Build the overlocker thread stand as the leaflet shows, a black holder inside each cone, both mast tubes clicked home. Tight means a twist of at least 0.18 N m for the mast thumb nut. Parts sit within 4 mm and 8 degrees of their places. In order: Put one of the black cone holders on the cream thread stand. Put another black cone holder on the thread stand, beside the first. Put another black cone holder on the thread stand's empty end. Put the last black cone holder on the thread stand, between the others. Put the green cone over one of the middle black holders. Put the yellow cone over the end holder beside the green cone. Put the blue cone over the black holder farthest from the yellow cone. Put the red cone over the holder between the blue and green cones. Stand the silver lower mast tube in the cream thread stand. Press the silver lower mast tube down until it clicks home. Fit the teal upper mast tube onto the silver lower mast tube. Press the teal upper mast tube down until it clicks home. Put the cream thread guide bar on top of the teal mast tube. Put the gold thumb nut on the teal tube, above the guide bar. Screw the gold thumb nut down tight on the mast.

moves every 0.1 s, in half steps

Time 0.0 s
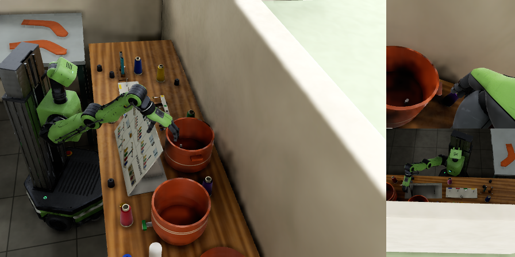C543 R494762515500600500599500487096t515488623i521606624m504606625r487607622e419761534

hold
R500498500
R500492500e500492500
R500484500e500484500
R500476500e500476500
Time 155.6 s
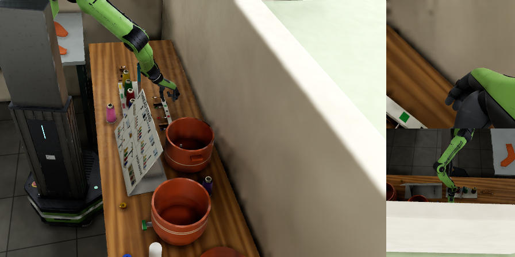C543 R498801622507598483596498526040t515519625i524575625m506574625r490540566e459693584

hold
R500504500
R500516500e500518500
R500534500e500534500
R500544500e498546500
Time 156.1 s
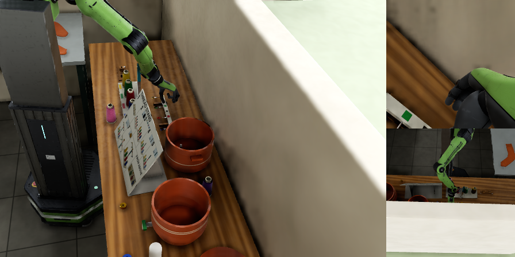C543 R498804622507598483596498527040t515519625i524575625m506574625r490540566e459697584

R500546500e496546499
R498540498e500540500
R498526498e508524500
hold
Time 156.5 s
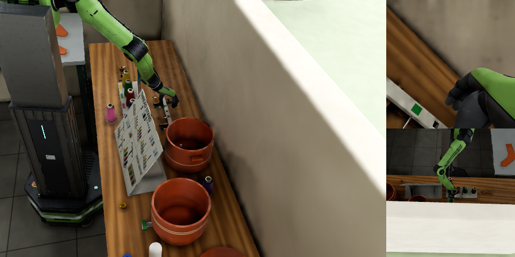C543 R497814622506598483596498526040t515519625i524575625m506574625r490540566e459705584

hold
hold
R500500500
hold
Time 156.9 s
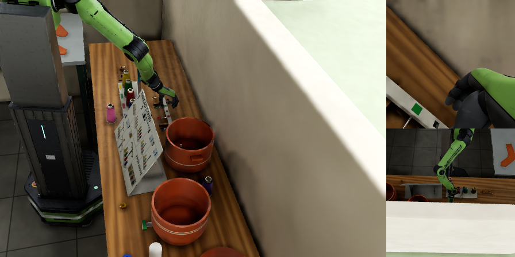C543 R497814622507598483596498527040t515519625i524575625m506574625r490540566e459705584

R500508500
R500526500498502500500
R498540498t500506500i500495500m500495500
R496538499498502502500
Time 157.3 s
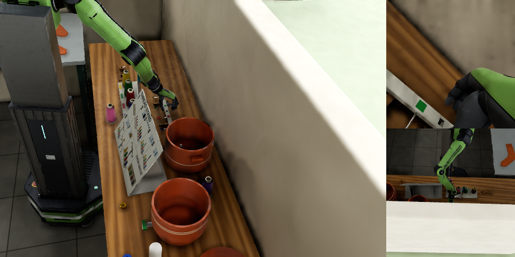C543 R497819622506598482597499526038t515520625i524573625m506573625r490540566e455712584

R498528500t500505500i500495500m500495500
Rt500505500i500495500m500495500
R500504500500500500500t500505500i500495500m500495500
R500500500t500505500i500495500m500495500
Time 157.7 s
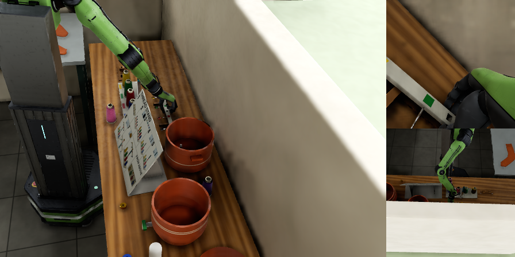C543 R497823622505598481597500525024t515527625i524566625m506566625r490540566e453716584

Rt500505500i500495500m500495500
Rt499500500i500495500m500498500
Rt500505498i500498499m500498499
Rt502521493i499492497m500491496r500501498
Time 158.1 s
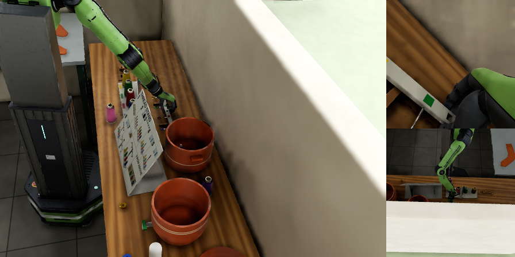C543 R497823622505598481597500525020t515528625i524562626m506563626r490540566e453716584

Rt504535485i498486494m499485493r500500497
R500496500t505538482i497482493m499482491r500500497
R500486500i497481493r500500497e500486500
R500468500m499481491r500500497e500470500
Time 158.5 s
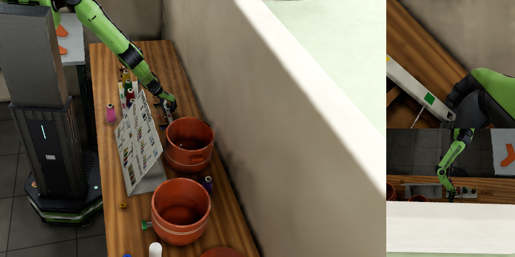C543 R497821622505598481597500525016t516532624i524563625m507563625r490540562e453714584

R498454500r500500497e502456500
R498448500i496481492r500500497e506448499
R500450500e504450499
R500456500r500501497e500456500
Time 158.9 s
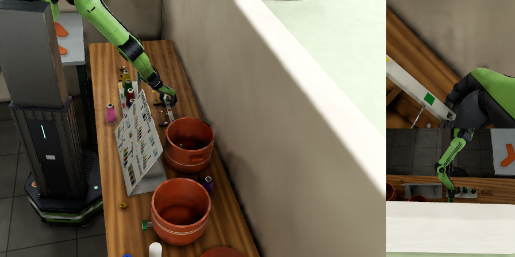C543 R497812622505598482597500525016t516532624i524562625m507563625r490540559e454704584

R500466500e494468501
R500482500e492484502
Rr500501499
hold
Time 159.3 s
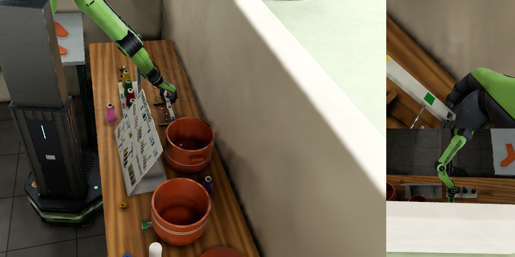C543 R497806622505598481597500525016t516532624i524562625m507563625r490542556e453699584

hold
hold
R503488497489490496500
R507476494478480493500
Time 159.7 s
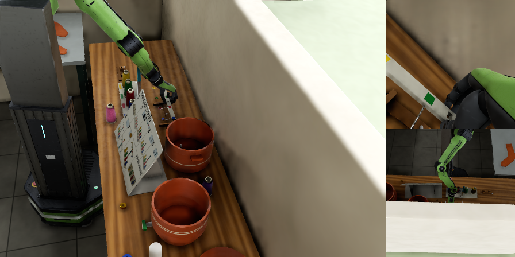C543 R497805622506597478596500528016t516532624i524562625m507563625r490542556e453698584

R507472494474478494500
R507472494474478494500
R505470495474478494500
R505468495474478494500
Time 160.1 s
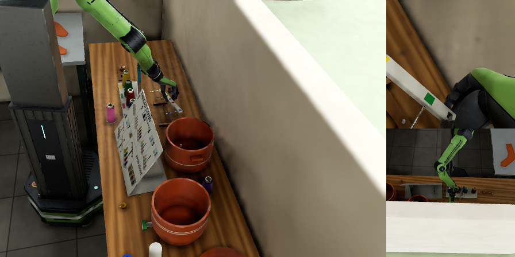C543 R499799620516591462590502544016t516532624i524562625m507563625r490542556e457694585

R503468495474478494500
R502468498472478494500
R500468498472478494500
R498468498474478494500
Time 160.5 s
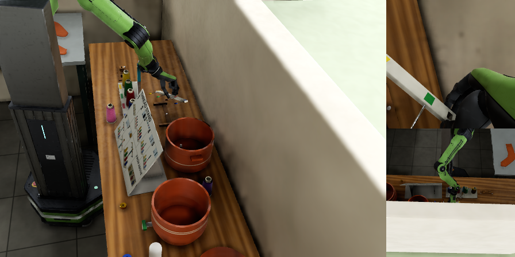C543 R500791619529580448581509557016t516532624i524562625m507563625r490542556e460689586

R496468501474478496500
R493466504472478496500
R489466505472478496500
R485466507474478496500
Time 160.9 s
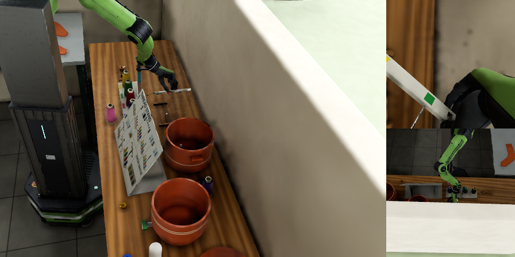C543 R499783619541567439571519568016t516532624i524562625m507563625r490542556e463685588

R482466510475478498500
R478466513473478498500
R473466514473478498500
R468464520475476499500
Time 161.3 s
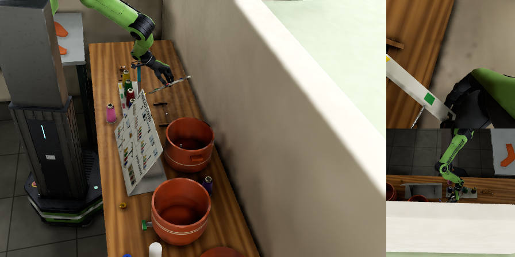C543 R495775621553554435559532574016t516532624i524562625m507563625r490542556e465681590

R459462526476476501500
R452460531476476501500
R441456540478476503500
R431454546483476506500
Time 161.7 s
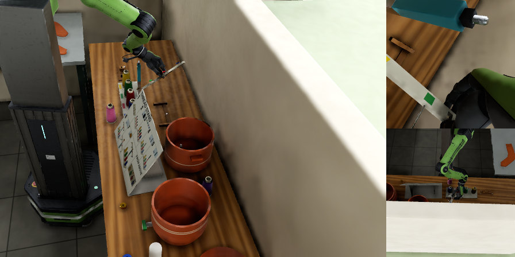C543 R485765629565543438544546577016t516532624i524562625m507563625r490542556e466680593

R426456552490480509500
R429460551495484507500
R458474532499492504500
R486492511500498502500
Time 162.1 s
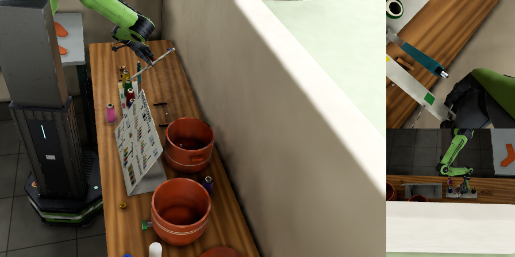C543 R472757639570544444532551580016t516532624i524562625m507563625r490542556e465685593

hold
hold
hold
hold
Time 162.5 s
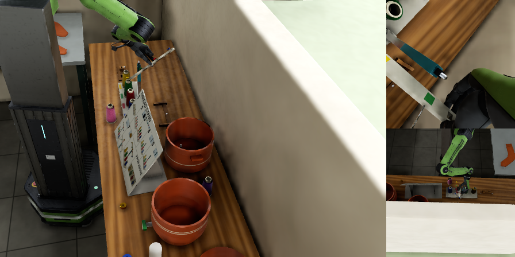C543 R472757639570544444532551580016t516532624i524562625m507563625r490542556e464686593

B500500495
B500500481
R502500498 B500500463
R501500496 B500500451
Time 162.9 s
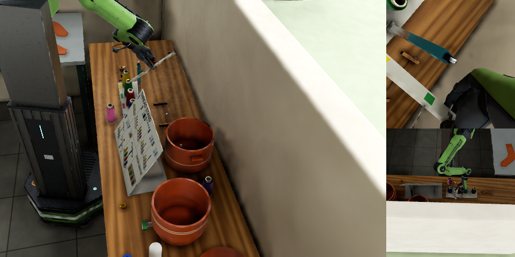C543 R474757630566544439538551577016t516532624i524562625m507563625r490542556e464686586

B500500449
R500498498 B500500457
B500500473
hold
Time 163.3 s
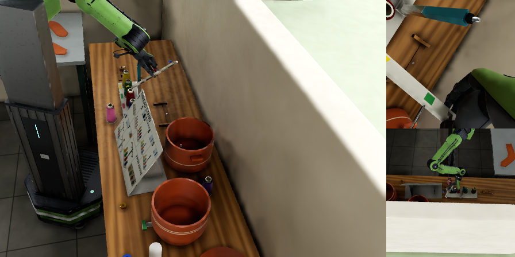C543 R477757615559544432546551573016t516532624i524562625m507563625r490542556e461685572

R499500506
hold
hold
hold
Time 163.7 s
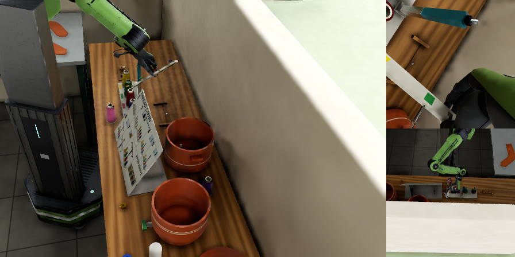C543 R477757616559544432546551573016t516532624i524562625m507563625r490542556e461686572

hold
hold
R473484533507498505500
R447466565514498509500
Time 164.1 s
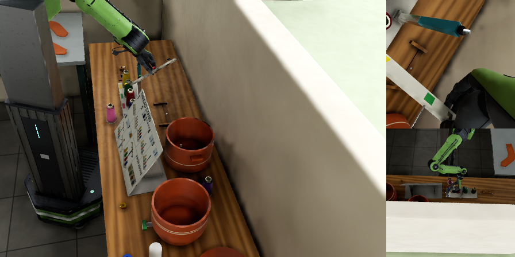C543 R473755621558548434544549575016t516532624i524562625m507563625r490542556e460687572

R441462575523502509500
R444464570527506510500
R454470562529512510500
R464478549528516508500
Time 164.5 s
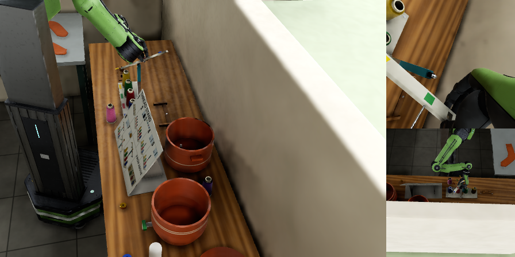C543 R461749636550564442546536581016t516532624i524562625m507563625r490542556e454700576

R472484539528520506500
R478488532528522506500
R483492524526522504500
R486496518524524505500
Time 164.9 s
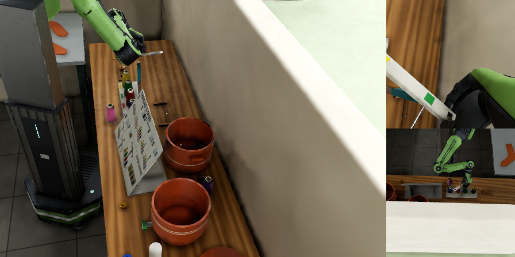C543 R457747642540576449557524579016t516532624i524562625m507563625r490542556e451707579

R489498513524526505500
R494498510523528503500
R498500509521528501500
R497502507521528501500t505536483m499481490r499501500
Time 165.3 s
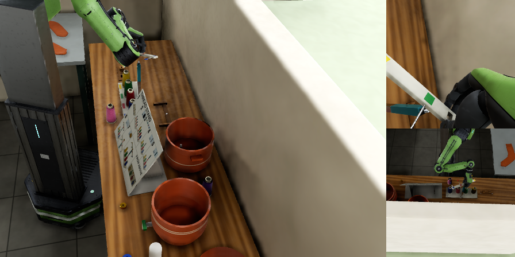C543 R454747645527586457574511567016t516532624i524562625m507563625r490542556e450709580

R499502504521528501500
R500500502521528501500
R502500500520528499500
R502502500522528499500
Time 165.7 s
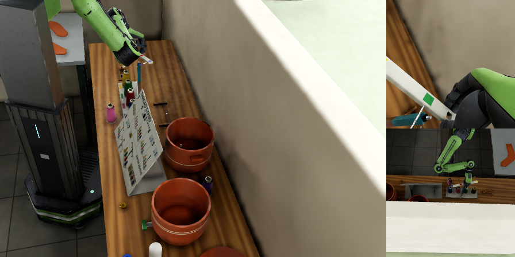C543 R454748646518593466586502550016t516531624i524562625m510562625r489543556e450708580

R504502501522528499500
R506500501520528499500
R506500501520528498500
R506500501520526498500
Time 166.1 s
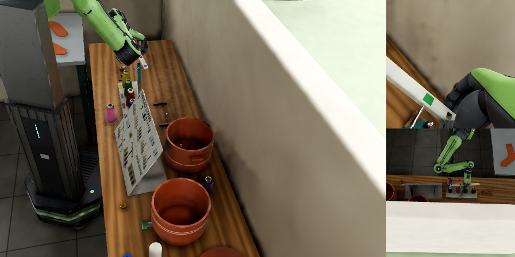C543 R455748646513597479595494530016t516531624i524562625m510562625r489543556e451707579

R504500499512516499500
R502500500504504499500
hold
Rt505536483m495480490
